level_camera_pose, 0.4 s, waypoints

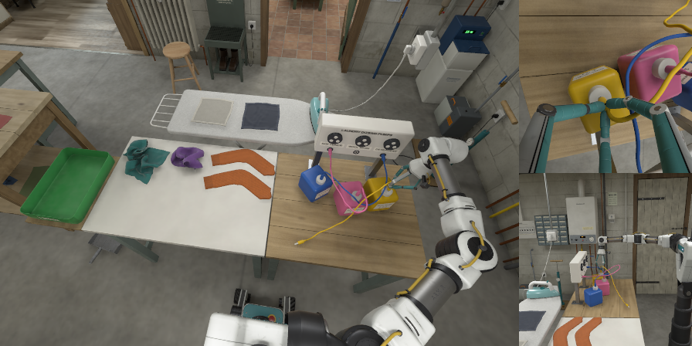R 585 951 530, -20 98 8, -72 -20 66, 4, tips 0 -7 197, 10 2 199, -8 4 199. Base. Camera 1151, 0 85 53, 100 1 0
R646738383480598508428480566004t500500500i500500500m500500500 B500500500

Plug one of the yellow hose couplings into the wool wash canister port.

R647743382484599506427484567000i492499498m508497498
